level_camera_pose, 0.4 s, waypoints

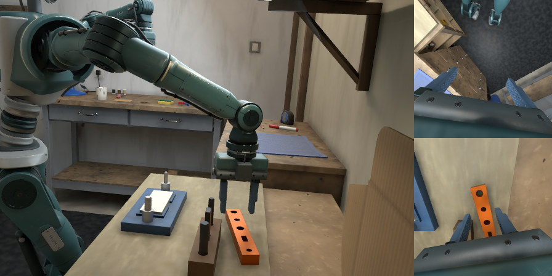R 86 333 740, 0 100 -2, 99 1 10, 54. L -242 58 1379, 0 100 0, -56 0 83, 110. Base. Camera 409, 1 23 97, 100 -5 0
R522583435500600498599501510054 L439514595500600500444500583110 B500500500

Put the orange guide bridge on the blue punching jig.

R522593435
